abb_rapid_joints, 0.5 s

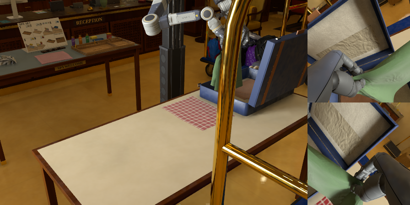R joints 41 67 -79 92 61 -63 17, 544 -88 366, -5 8 -100, 84 54 0, 3, tips 17 31 124, 22 49 125, 6 49 125, -13 48 122, -27 84 110. L joints 19 37 -60 112 2 -109 64, 463 78 365, 2 -8 -100, -94 -33 1, 3, tips 16 -39 123, 23 -55 127, 4 -60 123, -13 -51 122, -28 -87 110. Torso joints 811. Base. Camera 1762 -1277 866, -78 46 -43, 52 86 -2
T_ROB_R: MoveAbsJ [40.8,66.6,-79.4,92.0,61.4,-63.4,16.6], vmax, fine, tool0;
T_ROB_R: g_MoveTo 3.1;
T_ROB_R: Set_thumb [16.7,30.9,124.4];
T_ROB_R: Set_index [21.6,49.3,125.3];
T_ROB_R: Set_middle [5.9,48.7,125.0];
T_ROB_R: Set_ring [-12.6,47.8,122.2];
T_ROB_R: Set_little [-27.4,84.3,109.7];
T_ROB_L: MoveAbsJ [19.1,37.2,-59.9,111.8,2.3,-108.9,64.0], vmax, fine, tool0;
T_ROB_L: g_MoveTo 3.3;
T_ROB_L: Set_thumb [16.2,-38.8,122.9];
T_ROB_L: Set_index [22.8,-54.6,126.9];
T_ROB_L: Set_middle [4.3,-59.7,123.2];
T_ROB_L: Set_ring [-12.6,-51.2,122.1];
T_ROB_L: Set_little [-28.1,-87.4,109.8];
Set_torso [811.4];
Set_base [0.0,0.0,0.0];

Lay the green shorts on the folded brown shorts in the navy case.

T_ROB_R: MoveAbsJ [41.0,66.6,-79.3,92.0,61.6,-63.4,16.3], vmax, fine, tool0;
T_ROB_R: g_MoveTo 0.0;
T_ROB_R: Set_thumb [20.6,71.7,104.3];
T_ROB_R: Set_index [18.5,25.8,113.4];
T_ROB_R: Set_middle [5.0,38.4,119.3];
T_ROB_R: Set_ring [-12.4,47.5,121.7];
T_ROB_L: MoveAbsJ [18.8,37.4,-59.9,111.7,2.3,-109.1,64.1], vmax, fine, tool0;
T_ROB_L: g_MoveTo 0.0;
T_ROB_L: Set_thumb [20.6,-73.5,103.9];
T_ROB_L: Set_index [17.7,-25.7,112.8];
T_ROB_L: Set_middle [4.5,-55.0,121.2];
T_ROB_L: Set_ring [-12.4,-49.7,121.4];
T_ROB_L: Set_little [-27.6,-88.6,109.7];
Set_base [-46.7,116.3,3.2];
